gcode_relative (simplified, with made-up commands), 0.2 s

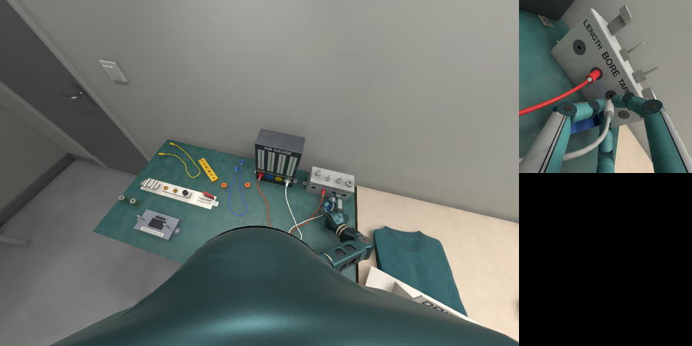R 420 -375 853, 93 -27 -24, -14 -89 43, 5, tips 0 -7 149, 17 10 150, -6 3 148. Base. Camera 101 -6 1598, 55 -4 -83, -7 -100 0

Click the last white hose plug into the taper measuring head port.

G91 G1 X5.1 Y-2.5 Z-1.2 A0.0 B0.0 C0.0 S0.0
